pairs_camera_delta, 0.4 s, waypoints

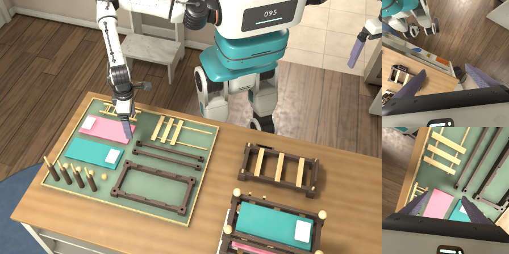R -229 -13 1443, 1 60 80, 0 80 -60, 107. L 614 -234 1308, 0 60 80, 95 -25 19, 128. Base. Camera 1235, 0 -60 -80

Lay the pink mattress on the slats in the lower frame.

R: position x=-107 y=-9 z=+41 rotation rx=+0.1 ry=+9.7 rz=+13.2 | L: position x=+0 y=+0 z=+0 | base forward=+0 left=+0 turn_left=+0.0
